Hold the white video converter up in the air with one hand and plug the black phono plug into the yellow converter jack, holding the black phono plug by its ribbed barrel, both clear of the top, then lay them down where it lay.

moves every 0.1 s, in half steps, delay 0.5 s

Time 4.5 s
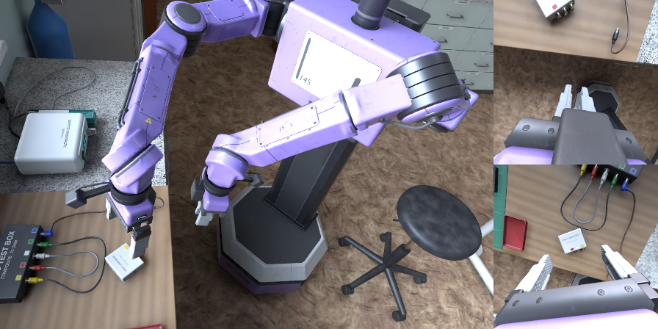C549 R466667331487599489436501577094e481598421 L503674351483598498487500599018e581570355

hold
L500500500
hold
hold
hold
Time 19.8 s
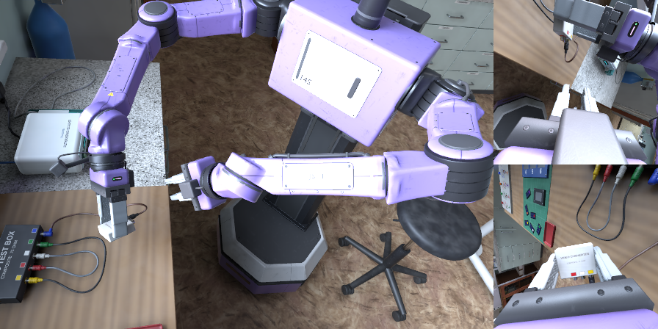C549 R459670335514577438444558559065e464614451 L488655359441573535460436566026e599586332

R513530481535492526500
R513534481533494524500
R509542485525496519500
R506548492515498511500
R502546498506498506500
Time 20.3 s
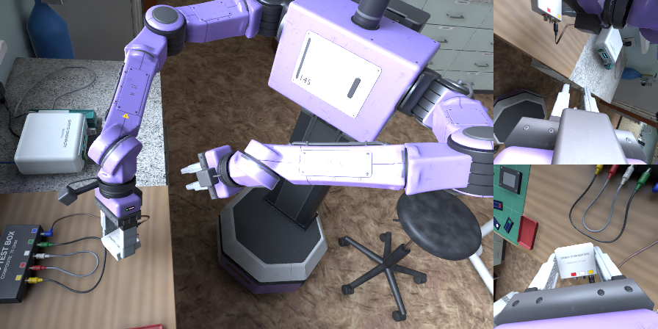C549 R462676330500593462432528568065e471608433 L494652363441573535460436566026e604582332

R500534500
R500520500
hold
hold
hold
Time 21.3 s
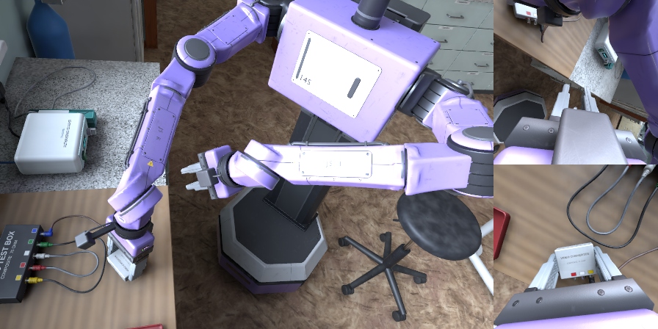C549 R465689327485598484426500568065e489613415 L494652363441573535460436566026e603582332

R500498500
hold
R500496500
R500482500
R502464502
R504434504
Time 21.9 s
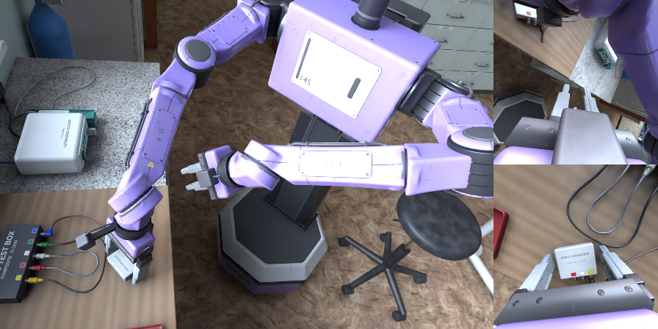C549 R465689327485598485426499567086e489613414 L494652363441573535460436566026e603582332

R506412506
R507398510
R511402509
R509420510
R506444506
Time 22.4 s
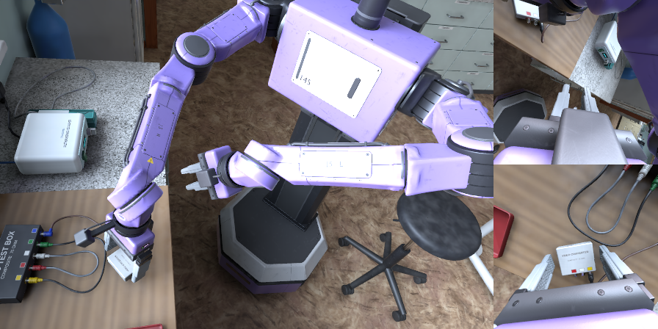C549 R465685327485598485426499568086e488611415 L494653363441573535460436566026e603582332

R504470504
hold
hold
hold
R500498500
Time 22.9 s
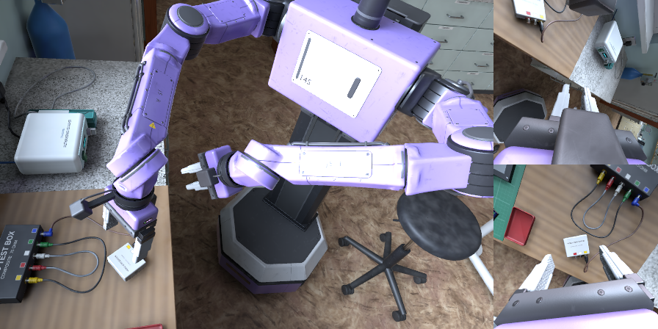C549 R467663329485598485426499568086e482598420 L494652363441573535460436566026e603582332

hold
hold
R500500500
hold
hold
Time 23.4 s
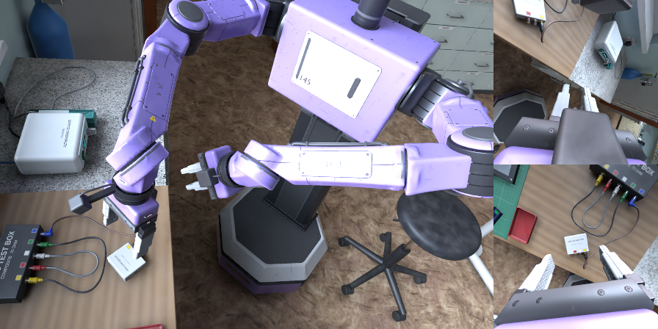C549 R467662329485598485426499568086e482597420 L494652363441573535460436566026e603582332

hold
hold
hold
hold
hold
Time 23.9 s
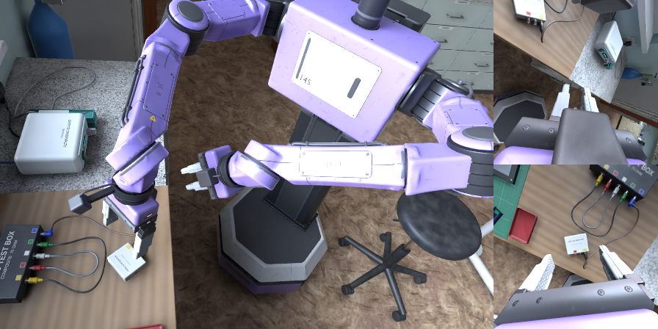C549 R467662329485598485426499568086e482597420 L494652363441573535460436566026e603582332

done
